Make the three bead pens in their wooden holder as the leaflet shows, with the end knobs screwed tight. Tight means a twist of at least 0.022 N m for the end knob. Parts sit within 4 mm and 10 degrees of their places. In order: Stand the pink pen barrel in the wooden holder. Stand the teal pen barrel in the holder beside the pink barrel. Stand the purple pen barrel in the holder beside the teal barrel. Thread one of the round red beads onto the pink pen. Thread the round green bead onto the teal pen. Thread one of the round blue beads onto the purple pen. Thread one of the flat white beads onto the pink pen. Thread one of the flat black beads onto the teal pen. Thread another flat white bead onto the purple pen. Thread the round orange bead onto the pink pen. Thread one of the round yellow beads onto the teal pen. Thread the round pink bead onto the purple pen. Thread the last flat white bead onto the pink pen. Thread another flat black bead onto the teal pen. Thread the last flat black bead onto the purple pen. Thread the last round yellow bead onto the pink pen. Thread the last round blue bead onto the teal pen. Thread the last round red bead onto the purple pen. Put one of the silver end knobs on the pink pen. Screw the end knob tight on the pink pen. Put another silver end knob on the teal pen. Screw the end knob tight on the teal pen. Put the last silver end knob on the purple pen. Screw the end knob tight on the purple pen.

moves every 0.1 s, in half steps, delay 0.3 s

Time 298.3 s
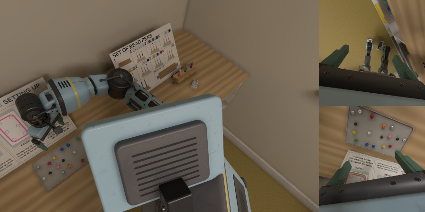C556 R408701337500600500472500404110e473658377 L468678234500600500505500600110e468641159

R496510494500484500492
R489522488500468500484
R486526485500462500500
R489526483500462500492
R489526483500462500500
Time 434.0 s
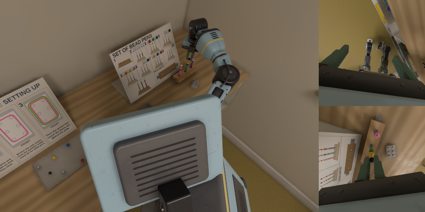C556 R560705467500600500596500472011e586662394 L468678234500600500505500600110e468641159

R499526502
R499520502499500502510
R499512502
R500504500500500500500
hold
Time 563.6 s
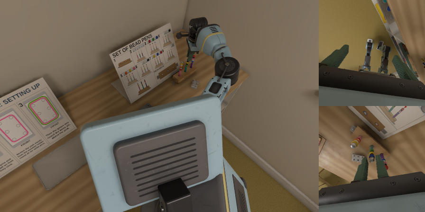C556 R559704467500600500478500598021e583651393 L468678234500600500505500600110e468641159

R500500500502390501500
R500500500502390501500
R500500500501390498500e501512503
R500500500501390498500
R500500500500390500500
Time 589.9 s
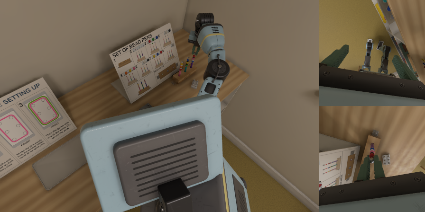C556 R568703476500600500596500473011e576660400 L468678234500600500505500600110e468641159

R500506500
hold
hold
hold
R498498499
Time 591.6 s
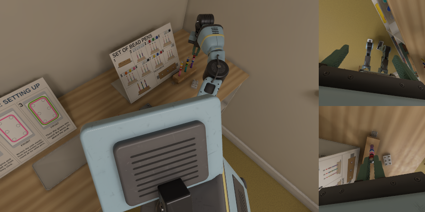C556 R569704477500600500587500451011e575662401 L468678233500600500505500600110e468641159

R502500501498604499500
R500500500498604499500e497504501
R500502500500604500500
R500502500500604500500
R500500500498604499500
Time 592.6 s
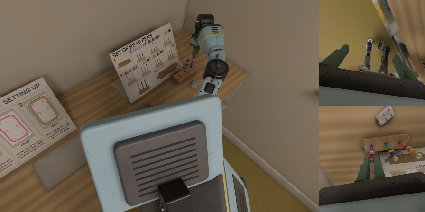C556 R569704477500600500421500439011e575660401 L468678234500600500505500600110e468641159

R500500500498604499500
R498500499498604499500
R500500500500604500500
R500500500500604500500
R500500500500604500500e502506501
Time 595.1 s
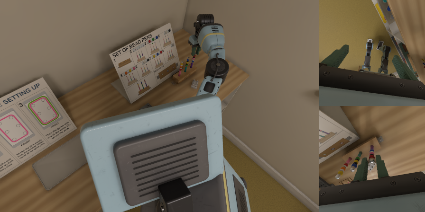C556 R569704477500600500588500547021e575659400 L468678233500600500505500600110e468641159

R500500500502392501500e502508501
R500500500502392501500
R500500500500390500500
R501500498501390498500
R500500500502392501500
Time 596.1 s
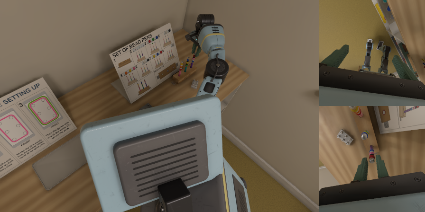C556 R569704477500600500423500564021e575660401 L468678233500600500505500600110e468641159

R500500500500392500500
R500500500500392500500
R500500500502392501500
R500500500502392501500e502508501
R500500500500390500500
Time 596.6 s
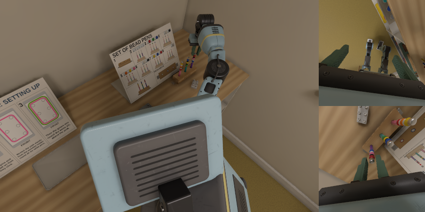C556 R569704477500600500403500476021e575660401 L468678233500600500505500600110e468641159

R499500502500390500500
R500500500502392501500
R501500498502392501500
R503500499500392500500
R500500500500392500500e497506501
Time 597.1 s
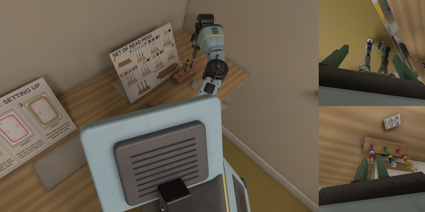C556 R569704477500600500480500402021e575661401 L468678234500600500505500600110e468641159

R497500501502390501500
R499500502502390501500
R502500501501416498500
R500500500500460500500
R498500499500490500500
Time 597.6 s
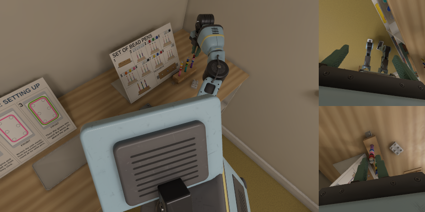C556 R569704477499600500574501433021e575661401 L468678234500600500505500600110e468641159

hold
R501500498500502500487
hold
hold
hold
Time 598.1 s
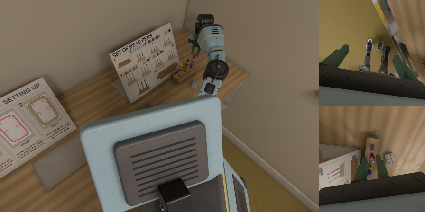C556 R569704477500600500590500456021e575661401 L468678234500600500505500600110e468641159

R499500502500524500500
R499500502498568499500
R500500500498598499500e498504499
R500500500500606500500
R502500501500608500500
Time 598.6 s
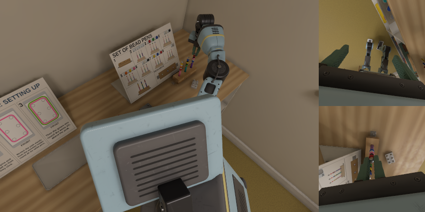C556 R569704477500600500582500443012e575661401 L468678233500600500505500600110e468641159

R502500501500610500500
R500500500500610500500
R500500500500608500500e502504501
R500500500498608499500
R498500499497608501500
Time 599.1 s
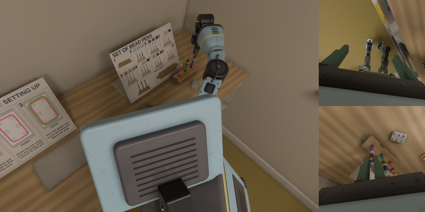C556 R569704477500600500505500400012e575661401 L468678233500600500505500600110e468641159

R500500500500610500500
R500500500500610500500
R500500500500608500500e502502501
R500500500498608499500
R500500500498608499500
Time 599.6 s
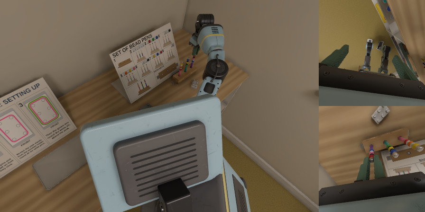C556 R569704477500600500412500453012e575660401 L468678233500600500505500600110e468641159

R500500500500608500500
R500500500500610500500
R501500498498610499500e500504500
R500500500498608499500
R500500500500608500500
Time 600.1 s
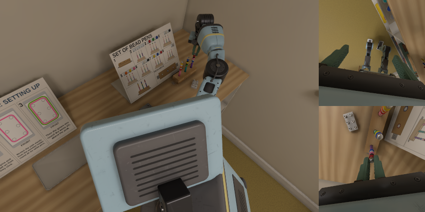C556 R569704477500600500414500551012e575660401 L468678234500600500505500600110e468641159

R498500499500608500500
R500500500499608502500
R500500500499610502500
R500500500498610499500e498502499
R500500500498608499500
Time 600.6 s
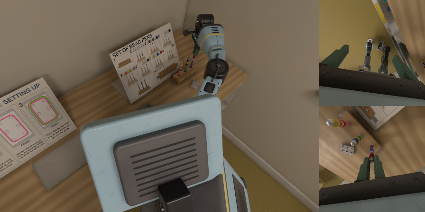C556 R569704477500600500499500600012e575659400 L468678233500600500505500600110e468641159

R500500500500608500500
R500500500500584500500
R500500500499540502500
hold
R500500500500502500500
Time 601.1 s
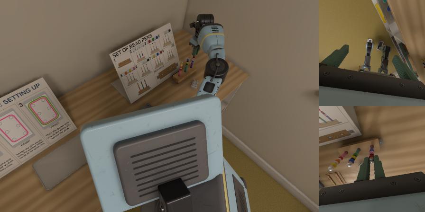C556 R569704477500600500580500560012e575659400 L468678234500600500505500600110e468641159

hold
hold
R500500500500500500510
hold
hold
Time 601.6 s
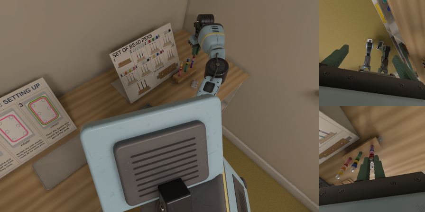C556 R569704477500600500589500545012e575658400 L468678233500600500505500600110e468641159

hold
R500500500500474500500
R500500500500430500500
R500500500500402500500e500510500
R500500500500394500500
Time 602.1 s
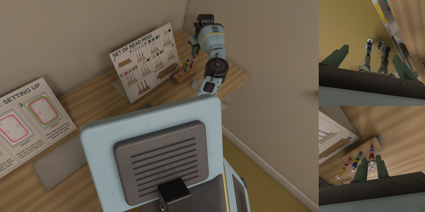C556 R569704477500600500588500547022e575658400 L468678233500600500505500600110e468641159

R498500499500392500500
R498500499502390501500
R500500500502390501500
R502500501503392499500
R500500500501392498500e500504500
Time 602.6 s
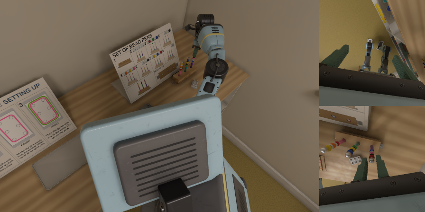C556 R569704477500600500525500597022e575660401 L468678234500600500505500600110e468641159

R500500500500392500500
R500500500500390500500
R500500500502390501500
R500500500502392501500e504508501
R500500500500392500500
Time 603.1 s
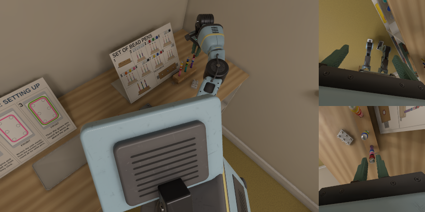C556 R569704477500600500423500564022e575660401 L468678234500600500505500600110e468641159

R500500500500392500500
R500500500502392501500
R500500500502390501500
R500500500500390500500
R500500500500392500500e497506501
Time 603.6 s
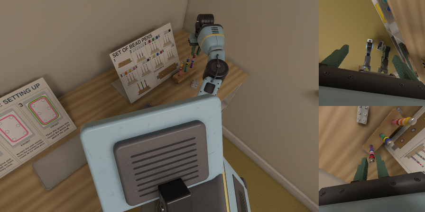C556 R569704477500600500403500477022e575661401 L468678234500600500505500600110e468641159

R500500500502392501500
R500500500502392501500
R500500500500392500500
R500500500500390500500
R500500500502390501500e504506499
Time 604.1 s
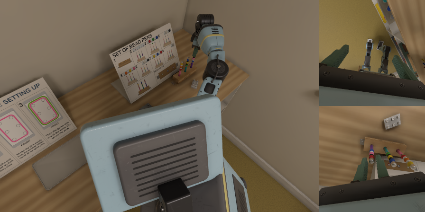C556 R569704477500600500470500405022e575661401 L468678234500600500505500600110e468641159

R500500500502392501500
R500500500500392500500
R500500500501416498500
R500500500500460500500
R502500501500490500500
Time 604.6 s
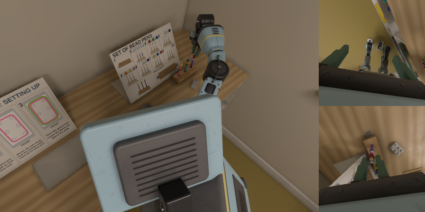C556 R569704477499600500574500433022e575662401 L468678234500600500505500600110e468641159

R500500500
R500500500500500500487
hold
hold
hold
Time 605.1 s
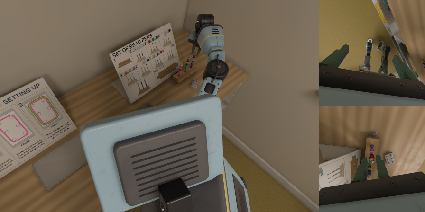C556 R569704477500600500590500456022e575661401 L468678234500600500505500600110e468641159

R500500500500526500500
R500500500500570500500
R500500500498598499500e498506499
R500500500498606499500
R500500500500608500500
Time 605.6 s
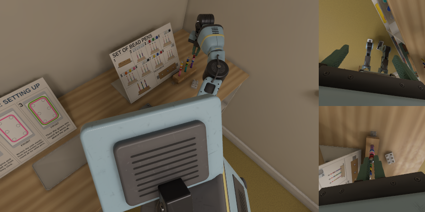C556 R569704477500600500586500449012e575661401 L468678233500600500505500600110e468641159

R500500500500610500500
R501500498500610500500
R500500500498608499500
R500500500498608499500e496502501
R498500499500608500500
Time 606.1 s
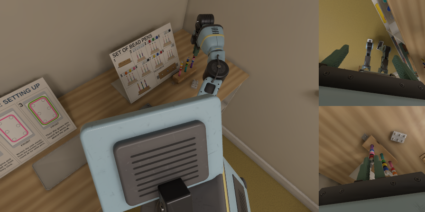C556 R569704477500600500506500400012e575661401 L468678233500600500505500600110e468641159

R500500500500608500500
R500500500500610500500
R500500500500610500500e502500501
R500500500500608500500
R500500500499608502500
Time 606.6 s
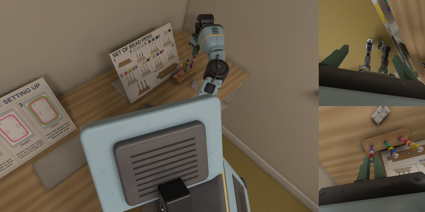C556 R569704477500600500417500444012e575661401 L468678233500600500505500600110e468641159

R500500500497610501500
R500500500498610499500e497502501
R498500499498608499500
R500500500500608500500
R500500500500608500500
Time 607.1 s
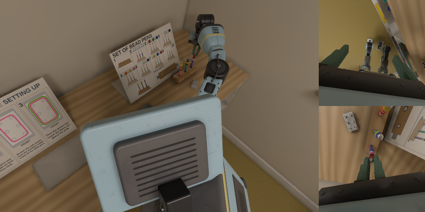C556 R569704477500600500414500552012e575660401 L468678233500600500505500600110e468641159

R500500500498608499500e496500499
R500500500498610499500
R500500500499610502500
R500500500500608500500
R500500500498608499500e498504499
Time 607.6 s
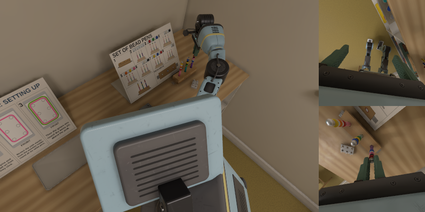C556 R569704477500600500489500599012e575660401 L468679233500600500505500600110e468641159

R500500500498608499500
R500500500499584502500
R500500500500540500500
R500500500500510500500
hold
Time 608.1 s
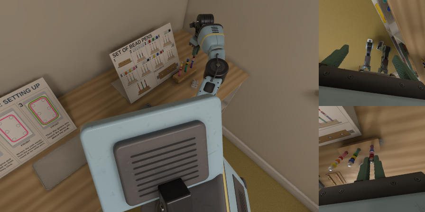C556 R569704477500600500584500554012e575659401 L468678234500600500505500600110e468641159

hold
R500500500500500500509
hold
hold
hold
R500500500500476500500
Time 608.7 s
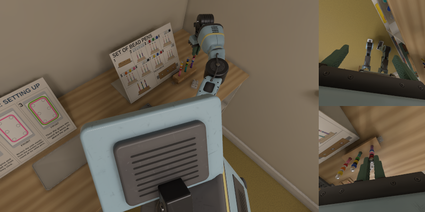C556 R569704477500600500589500545020e575659401 L468678233500600500505500600110e468641159

R500500500500432500500
R500500500500402500500
R498500499502392501500
R498500499502390501500e504508499
R503500499500390500500
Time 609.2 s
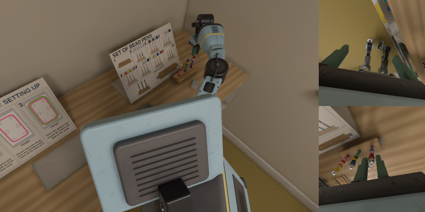C556 R569704477500600500569500572021e575659401 L468678233500600500505500600110e468641159

R500500500500392500500
R500500500500392500500
R500500500502392501500
R500500500502392501500
R500500500503390499500e504504501
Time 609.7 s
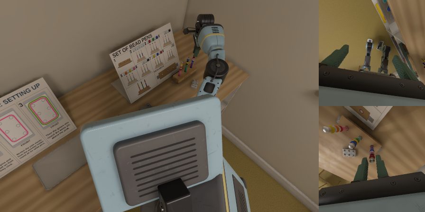C556 R569704477500600500484500599021e575660401 L468678234500600500505500600110e468641159

R500500500501390498500
R500500500500392500500
R500500500502392501500
R500500500502392501500e504504501
R502500501500392500500
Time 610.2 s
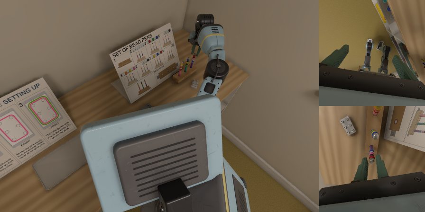C556 R569704477500600500404500527021e575660401 L468678233500600500505500600110e468641159

R500500500500390500500
R500500500502390501500
R500500500502392501500e502506501
R500500500500392500500
R500500500500392500500
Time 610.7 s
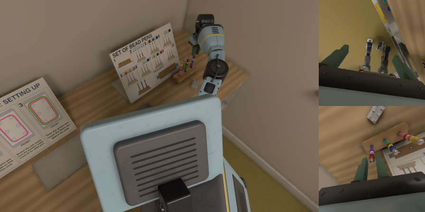C556 R569704477500600500420500439021e575661401 L468678234500600500505500600110e468641159

R500500500500392500500
R500500500502390501500
R500500500502390501500e504506499
R500500500500392500500
R498500499500392500500
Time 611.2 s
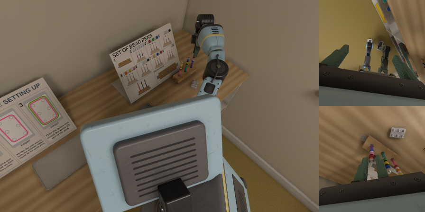C556 R569704477500600500521500402021e575661401 L468678233500600500505500600110e468641159

R500500500500416500500
R502500501500460500500
R500500500500490500500
hold
R500500500500500500488
